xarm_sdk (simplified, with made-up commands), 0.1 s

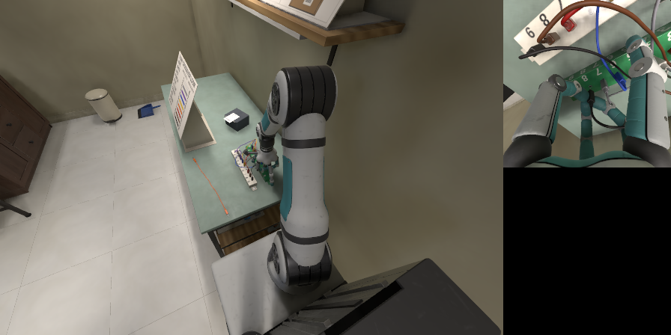R 500 -163 47, -5 -6 -100, 9 -99 5, 3, tips 0 -9 132, 89 -29 146, 7 11 133, -4 4 130, -89 -29 145. Base. Head -25 51. Camera 11 154 780, 57 -27 -78, -42 -91 0
arm.set_servo_cartesian([500.0, -162.5, 47.3, 176.9, 2.9, 4.9])
arm.set_gripper_position(17)
arm.move_thumb(0.0, -9.1, 131.7)
arm.move_index(88.7, -28.6, 145.5)
arm.move_middle(7.1, 11.5, 132.8)
arm.move_ring(-4.3, 4.3, 129.5)
arm.move_little(-89.2, -29.0, 144.8)
base.move(0.0, 0.0, 0.0)
head.move(-25.1, 51.2)

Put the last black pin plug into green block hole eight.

arm.set_servo_cartesian([500.0, -163.0, 42.6, 176.9, 2.9, 4.9])
arm.set_gripper_position(0)
arm.move_thumb(0.0, -4.1, 127.6)
arm.move_index(88.6, -28.5, 145.6)
arm.move_middle(3.1, 4.4, 127.6)
arm.move_ring(-2.3, 3.2, 128.3)
arm.move_little(-89.3, -29.0, 144.8)
